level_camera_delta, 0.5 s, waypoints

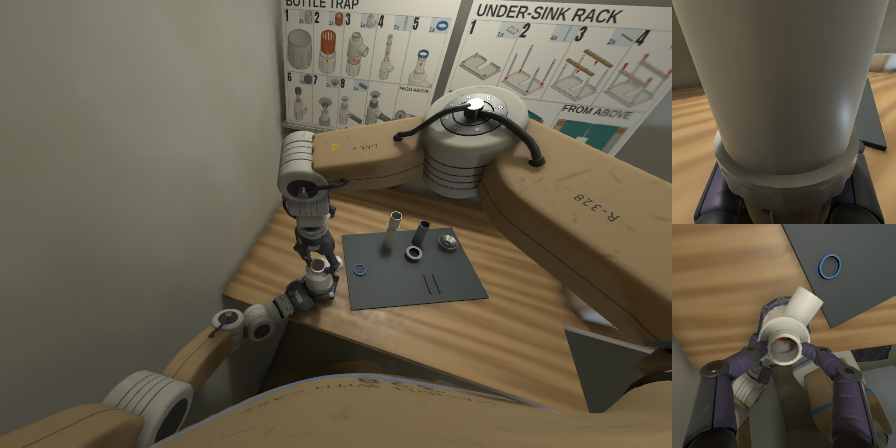R -45 499 276, 0 100 0, 88 0 -48, 33, tips 0 -25 145, 0 25 146. L -8 612 306, 80 7 59, 59 0 -80, 0, tips 0 14 141, 0 -2 139. Base. Camera 639, 0 77 63, 100 0 0

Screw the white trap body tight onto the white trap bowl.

R500501500500501500507t500495500i500504500 L500500501500498500499t500482491i500516493 B500500500
